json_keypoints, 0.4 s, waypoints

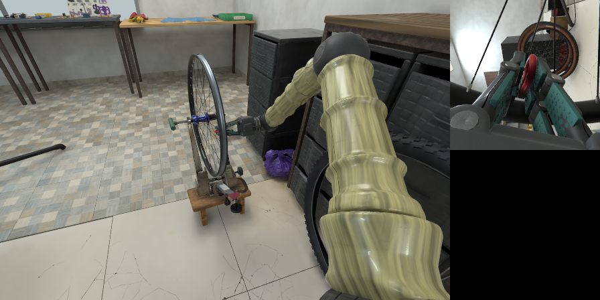R 797 -460 572, 27 96 -2, -34 8 -94, 12. Base. Head -33 36. Camera 124 -49 1040, 68 -44 -59, -54 -84 0
{"arm": {"points": [763.6, -575.5, 574.5, 802.1, -461.5, 587.2, 791.1, -458.9, 557.1]}, "base": [0.0, 0.0, 0.000], "head": [-0.574, 0.626]}

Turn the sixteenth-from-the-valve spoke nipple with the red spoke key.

{"arm": {"points": [763.0, -574.8, 576.2, 800.6, -460.6, 586.1, 791.6, -458.5, 561.5]}, "base": [0.1, 0.0, 0.000], "head": [-0.572, 0.627]}
